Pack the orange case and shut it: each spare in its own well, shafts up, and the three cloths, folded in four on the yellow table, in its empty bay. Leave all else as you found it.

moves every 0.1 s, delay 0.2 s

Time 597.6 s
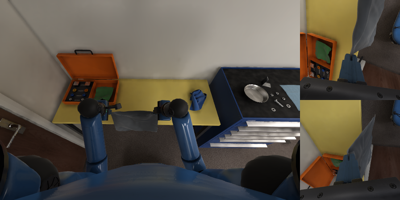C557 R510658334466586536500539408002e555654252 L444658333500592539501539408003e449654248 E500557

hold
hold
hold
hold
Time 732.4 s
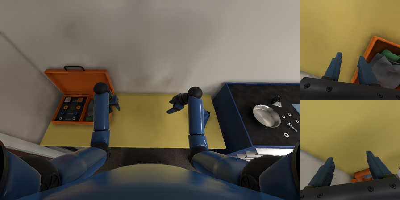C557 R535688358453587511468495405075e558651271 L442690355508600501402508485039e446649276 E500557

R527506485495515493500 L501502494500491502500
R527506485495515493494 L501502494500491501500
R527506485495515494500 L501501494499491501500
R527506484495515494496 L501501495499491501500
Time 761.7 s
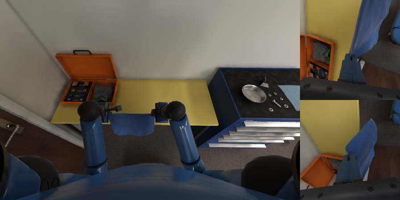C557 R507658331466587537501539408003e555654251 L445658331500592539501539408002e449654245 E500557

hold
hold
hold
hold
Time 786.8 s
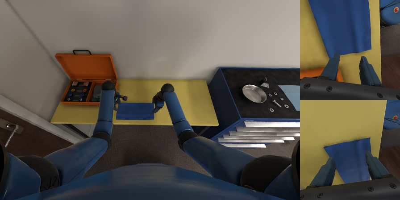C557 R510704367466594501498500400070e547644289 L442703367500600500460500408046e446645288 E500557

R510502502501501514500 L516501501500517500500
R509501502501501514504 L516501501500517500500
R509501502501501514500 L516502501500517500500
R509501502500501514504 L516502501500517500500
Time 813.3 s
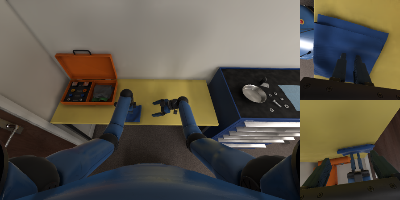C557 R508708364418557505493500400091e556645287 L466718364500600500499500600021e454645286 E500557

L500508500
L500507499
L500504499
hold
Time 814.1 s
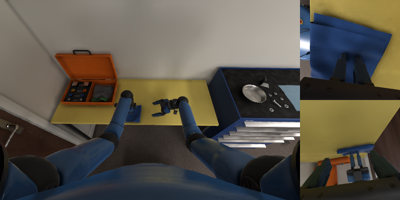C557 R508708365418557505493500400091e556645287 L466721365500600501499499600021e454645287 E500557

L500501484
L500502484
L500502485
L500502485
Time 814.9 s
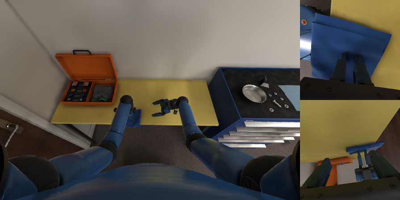C557 R508708364418557505493500400091e556645287 L466721355500600501499499600021e453649277 E500557

hold
hold
hold
hold
hold
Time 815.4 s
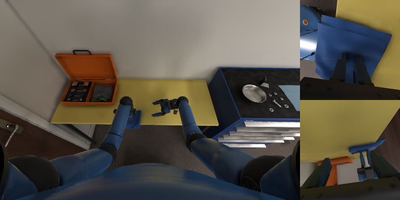C557 R508708365418557505493500400091e556645287 L466721353500600501499499600021e453650275 E500557

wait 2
R502499499500499499500 L500494499
R505498498 L499487498500500500506
R506497498500499499500 L499481496502500500500
R506497498500499498500 L500479493505500500519
R506497497500499498500 L500482489510501500500
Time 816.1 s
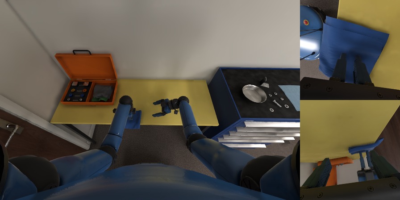C557 R509708364418558505494500400091e557645286 L466717352500600501499499600021e453650274 E500557

R506497497500499499500 L499485484513500501525
R506498498500499499500 L499486482515500501500
R506498498500499498500 L500487483516500500510
R505497497500499498500 L499491483516500500500
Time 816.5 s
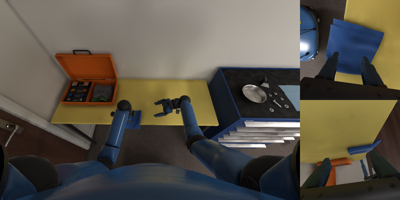C557 R512707363420559503496500400091e557646286 L466710347499599517499483599053e451653261 E500557

R505498497500499499500 L499495484515500500506
R506498498500498499500 L500500485515500500500
R505498499 L500503485516500500506
R503498499500499499500 L500505485516500500500
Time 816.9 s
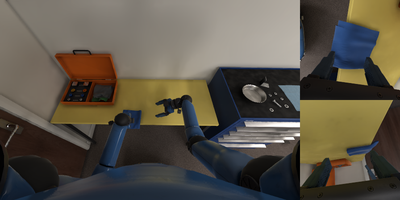C557 R514706362421561502498500400091e558646285 L466706340499592540500460592069e447653241 E500557

L500505485516500500506
R500500500 L499505484516500500500
L499506485516500500504
L500507487515500500500
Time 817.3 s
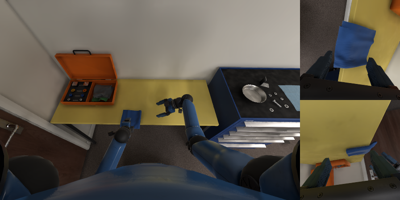C557 R515705362422562501499500400091e558646284 L466708334499581558500442581081e441650224 E500557

L500508490515500500500
L500511494516500500500
L500513497515500500500
L500513499514500500500
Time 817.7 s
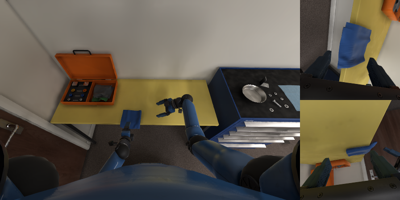C557 R516705362422562501499500400091e558646285 L465711328499565576500424565085e433646216 E500557

L500513500513500500500
L500513501511500499500
L500512502508500499500
L500511503507500500500
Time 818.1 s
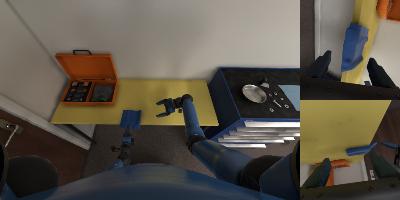C557 R516705362422562501499500400091e558646285 L466718327499546589500411546085e430647218 E500557

L500510502506500500500
L500506501
L500502501501500500500
hold
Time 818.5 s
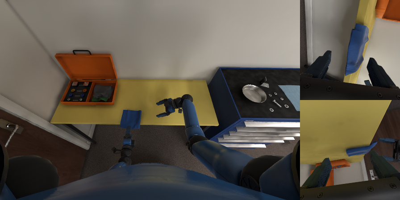C557 R515705362422562501499500400091e558646285 L466723328500537593500407537085e432649223 E500557

hold
L500500507
L500500514
L500500518
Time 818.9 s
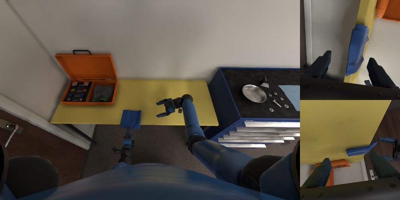C557 R516705362422562501499500400091e558646285 L466723329500536593500407536085e433649224 E500557

L500501519
L500501520
L499501519
L500500517
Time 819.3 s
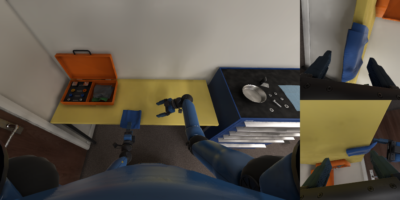C557 R515705362422562501499500400091e558646285 L466723336500536593500407536085e438651227 E500557

L500500513500500500488
L500498506
L500494501500500500475
L500493498
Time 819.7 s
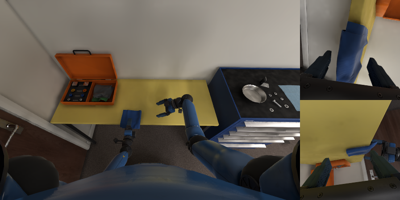C557 R515705362422562501499500400091e558646285 L465724344500536593500407536085e442652231 E500557

L500495497500500500476
L500497497
L500497497500500500489
L500497497
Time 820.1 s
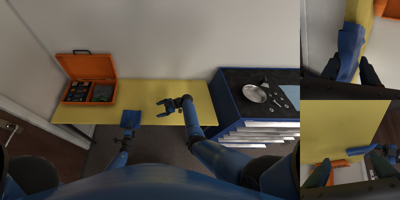C557 R516705362422562501499500400091e558646285 L466721343500536593500407536047e441652230 E500557

L500498497500500500487
L500500497
L500500497500500500490
L500500497
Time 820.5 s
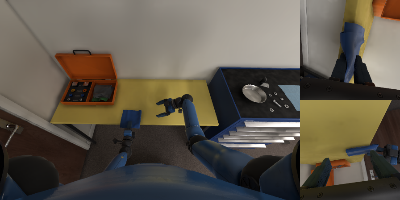C557 R515705362422562501499500400091e558646285 L466720342500536593500407536022e440651228 E500557

L500500498
hold
L500499499
L500499499500500500494
L500500500500500500494
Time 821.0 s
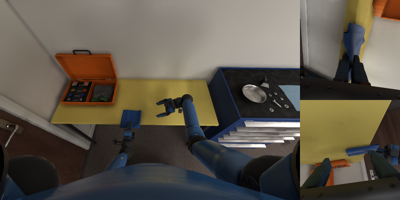C557 R516705362422562501499500400091e558646285 L466721341500536593500407536012e440651228 E500557

hold
hold
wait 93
R503498500500501499500 L499496502496499500500
R507496500500501498500 L499492504492499500500
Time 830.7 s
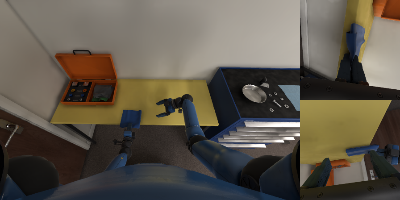C557 R515705362422562501499500400091e558646285 L466721341500536593500407536008e440651228 E500557

R508496501 L500490505491500500500
R507496501500500499500 L500489505491500500500
R506496501500501498500 L500490505491500500500
R505496501 L500490505490500500500
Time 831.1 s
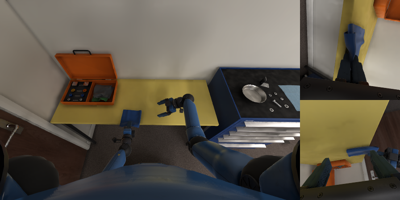C557 R518704362423564502498500400091e559646284 L465718342499545589500411545008e440651226 E500557

R507496501500500498500 L501488506488500500500
R509495501500500497500 L502486508486500500500
R510494501500501497500 L504485511484501500500
R511494501499501498500 L505484511484501500500
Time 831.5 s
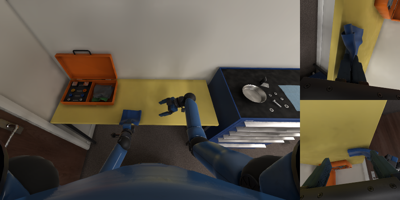C557 R521703362425566502497500400091e559647283 L465713345499558581499419558008e441651226 E500557

R511494501499501498500 L505484512484500500500
R510494502500501497500 L505484512484500500500
R510494501500500497500 L504483512484500500500
R511495501500500498500 L504484511484500500500
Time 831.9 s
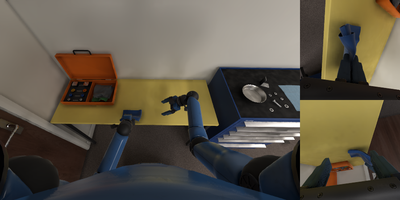C557 R525700363427568503496500400091e560647283 L467707349499574568500432574007e445653235 E500557

R511494502500501498500 L505485510485498499500
R510494501500501497500 L507486510486494498500
R510494501500501497500 L508487510487491498500
R511494501500501497500 L509488509488490497500
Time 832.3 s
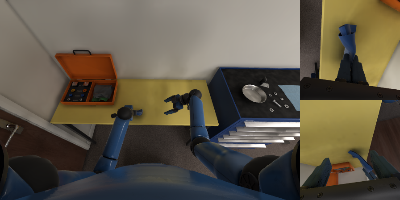C557 R530698363430571503495500400091e561647283 L469699354500588548499452588007e449654251 E500557

R510494501 L509489508489489497500
R509495501500500498500 L510489508489488497500
R506496501 L510489508488488496500
L510489508488488496500
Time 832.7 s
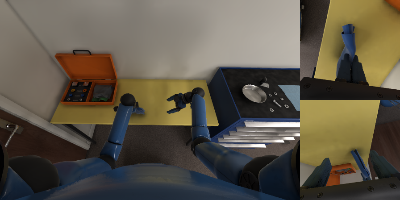C557 R534695364433574504494500400091e562647283 L472694358498595530485470594007e454652266 E500557

L509491507491487497500
R500500500 L509494505494486498500
L509496503496485499500
L509497502498484499500
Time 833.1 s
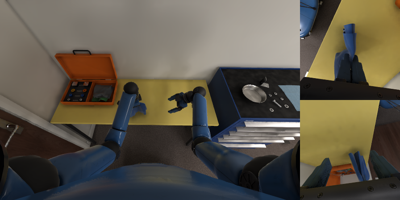C557 R536694364434575504494500400091e562647283 L477689362499599512463488592007e457648279 E500557

L508499502499483499500
L508499503499483499500
L508499503499484499500
L508499502499484499500
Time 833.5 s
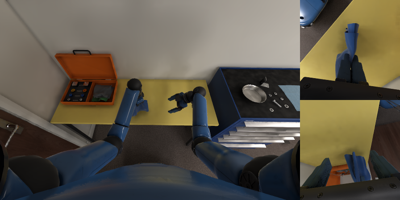C557 R536694364434575504494500400091e562647283 L481688364499600508442493581007e459646284 E500557

L509500502499484499500
L509499502499483499500
L508498502499483499500
L508499502499484499500
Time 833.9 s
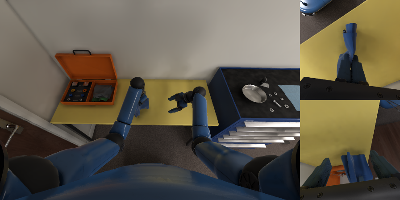C557 R536694364434575504494500400091e562647283 L484688364498600506425495566007e461644287 E500557

L508500502499484499500
L509499503499484499500
L509499503499484499500
L508499502499483499500
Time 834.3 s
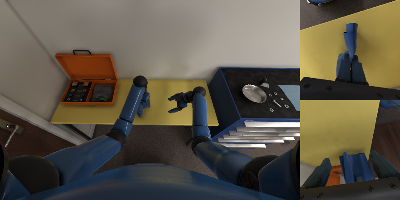C557 R536694364434575504494500400091e562647283 L488688366498600504409497542007e463642289 E500557

L508499502499483499500
L509499502499484499500
L508499502499486499500
L506499502499488499500
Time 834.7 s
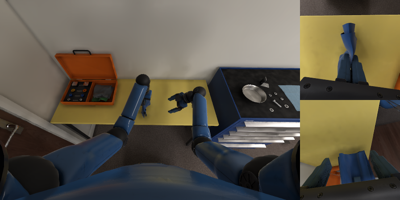C557 R536694364434575504494500400091e562647283 L492687367499600502402499517007e465640292 E500557

L503499501499493499500
hold
L500500499500499500500
hold
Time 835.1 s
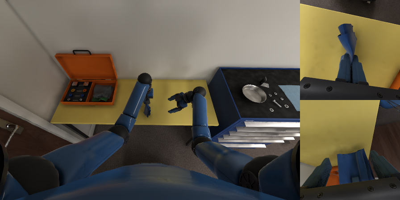C557 R536694364434575504494500400091e562647283 L495687368500600500400500500007e466639294 E500557

hold
hold
hold
hold
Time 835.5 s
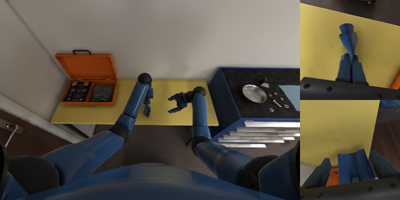C557 R536694364434575504494500400091e562647283 L495687368500600500400500499007e467639294 E500557

B503503500
B507508500
L499500501 B512513500
R498500501499500499500 B517518500
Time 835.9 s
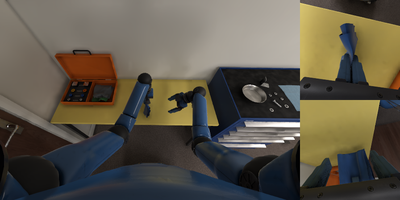C557 R536694365434575504494500400091e562647283 L495687368500600500400500499007e466639294 E500557

B522522501
R498501502 B525526501
B528529500
B530531500
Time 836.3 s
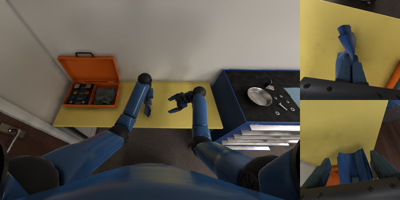C557 R536694364434575504494500400091e562647284 L495687368500600500400500499007e466639294 E500557

B532532500
B533534501
B533534501
B531533500
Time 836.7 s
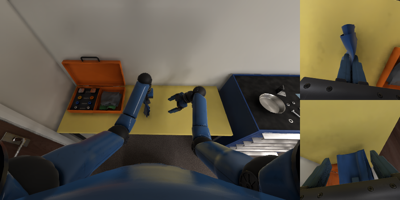C557 R536694364434575504494500400091e562647283 L495687368500600500400500499007e466639294 E500557

B530532500
B529530501
B526526501
B522523500
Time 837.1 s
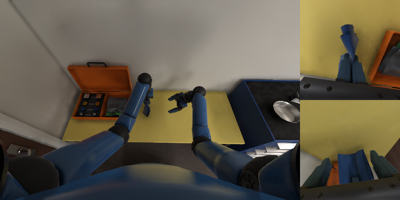C558 R537694364434575504494499400091e563646283 L495688367500600500400500499007e467639293 E500557

B518519500
B514514500
B509509500
hold
